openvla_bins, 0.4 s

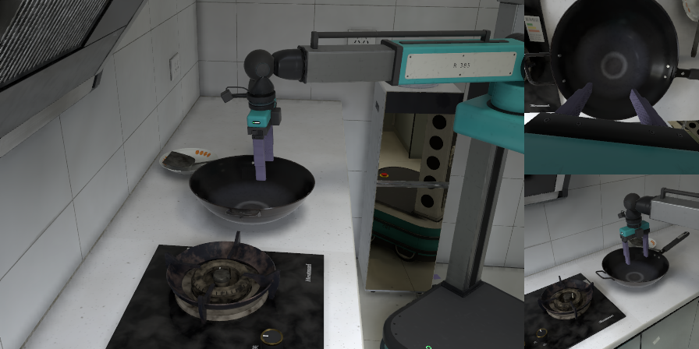R 7 -23 1400, 5 87 50, 20 -50 84, 91. Camera 719, 1 -91 -43

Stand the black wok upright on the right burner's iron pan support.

121 104 171 97 206 154 171
